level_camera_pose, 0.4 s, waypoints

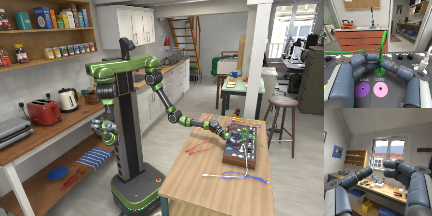R -311 426 833, 9 -51 -86, -98 -22 3, 21, tips 0 -19 129, 12 18 131, -12 18 131. L 548 782 1195, 91 9 -41, -42 12 -90, 2, tips 0 14 125, 12 -5 130, -12 -5 132. Base. Camera 877, -2 39 92, 100 5 0
R422607458509449414402478503021t500500500i500500500m500500500 L637695549591509459458512410002t500500500i500500500m500500500 B500500500

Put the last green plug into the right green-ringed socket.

R422607458509449414403478503021t500499500 L638695548591510459458512410000t500483488i500518488m500518486
